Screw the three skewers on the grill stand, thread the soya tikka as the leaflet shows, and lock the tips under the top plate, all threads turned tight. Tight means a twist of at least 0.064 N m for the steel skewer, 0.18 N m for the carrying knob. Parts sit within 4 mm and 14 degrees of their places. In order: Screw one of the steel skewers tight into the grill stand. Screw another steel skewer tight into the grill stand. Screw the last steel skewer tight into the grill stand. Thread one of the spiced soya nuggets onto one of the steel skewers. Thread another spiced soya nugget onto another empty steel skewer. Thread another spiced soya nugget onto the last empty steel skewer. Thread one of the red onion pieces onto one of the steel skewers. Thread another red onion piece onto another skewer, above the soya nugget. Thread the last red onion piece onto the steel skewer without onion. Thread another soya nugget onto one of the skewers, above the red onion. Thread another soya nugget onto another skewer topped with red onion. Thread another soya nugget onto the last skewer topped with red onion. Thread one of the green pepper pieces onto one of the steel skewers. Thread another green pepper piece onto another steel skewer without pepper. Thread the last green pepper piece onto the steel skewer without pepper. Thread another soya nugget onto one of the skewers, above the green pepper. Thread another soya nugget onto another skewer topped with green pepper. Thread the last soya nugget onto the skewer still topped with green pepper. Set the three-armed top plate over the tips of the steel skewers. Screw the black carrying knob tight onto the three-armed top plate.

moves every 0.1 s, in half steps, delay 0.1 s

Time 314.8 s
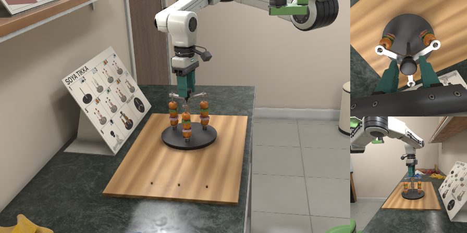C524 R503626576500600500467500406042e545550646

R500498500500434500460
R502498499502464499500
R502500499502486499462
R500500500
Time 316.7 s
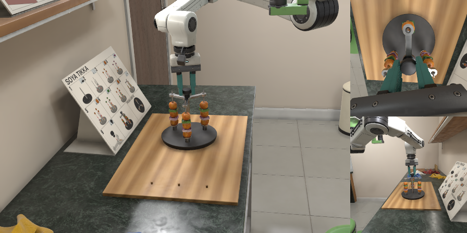C524 R504625576500600500400500505030e545546645

R500500500500614500500
R500500500500614500500
R500500500500614500500e499494498
R500500500500614500500
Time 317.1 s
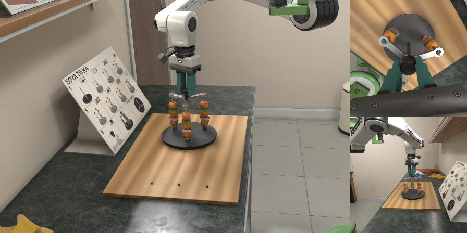C524 R504626576500600500444500583030e545544644

R500500500500614500500
R500500500500612500500
R500500500500612500500
R500500500500614500500
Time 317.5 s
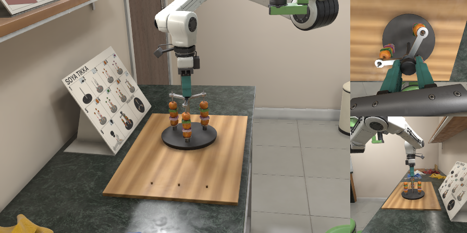C524 R504626576500600500522500597030e545541643

R500500500500614500500
R500500500500614500500
R500500500500610500500
R500500500500590500500
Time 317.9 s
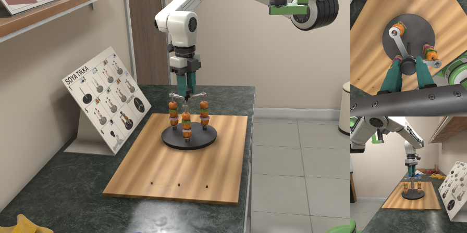C524 R504626576500600500587500549030e544537642

R500500500500566500500
R500500500500536500500
R500500500500514500500
hold
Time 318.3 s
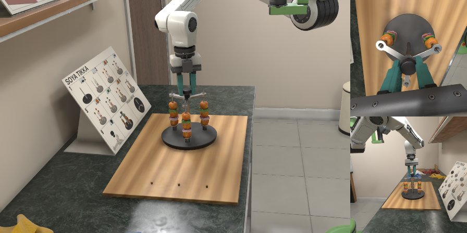C524 R504626576500600500599500513030e544536641

hold
R500500500500502500518
hold
hold
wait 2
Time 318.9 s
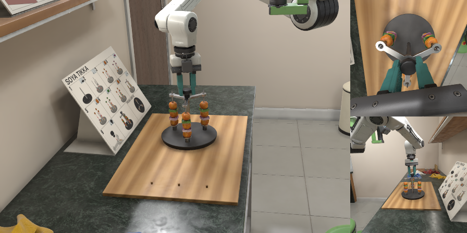C524 R504626576500600500599500512035e544536641

hold
hold
hold
R501498502
R501486502
